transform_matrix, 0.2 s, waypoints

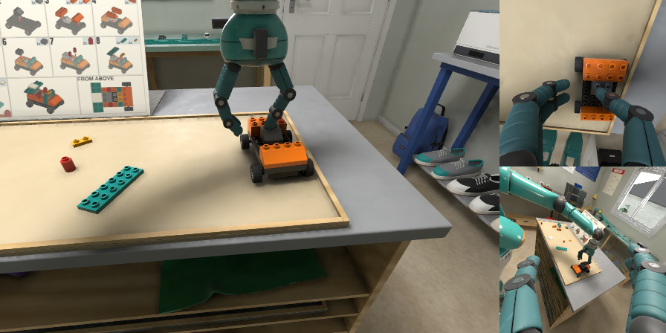R 289 -242 407, 45 86 -23, 84 -33 43, 126, tips 0 -75 146, 12 74 147, -12 74 147. L 548 33 76, 0 0 -100, 28 -96 0, 38, tips 0 28 145, 12 -27 146, -12 -27 147. Base. Head 5 35. Camera 195 8 240, 81 7 -58, 9 -100 0
right matrix: -0.292 0.841 0.454 0.289 0.392 -0.328 0.860 -0.242 0.872 0.429 -0.234 0.407; gripper: 0.126; thumb: 0.000 -0.075 0.146; index: 0.012 0.074 0.147; middle: -0.012 0.074 0.147
left matrix: 0.961 0.276 0.000 0.548 0.276 -0.961 0.002 0.033 0.000 -0.002 -1.000 0.076; gripper: 0.038; thumb: 0.000 0.028 0.145; index: 0.012 -0.027 0.146; middle: -0.012 -0.027 0.147
base: 0.000 0.000 0.000
head: 0.090 0.619

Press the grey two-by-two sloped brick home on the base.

right matrix: -0.292 0.842 0.454 0.290 0.392 -0.328 0.860 -0.242 0.873 0.429 -0.234 0.407
left matrix: 0.961 0.275 0.000 0.548 0.275 -0.961 0.003 0.033 0.000 -0.003 -1.000 0.069; middle: -0.012 -0.028 0.147
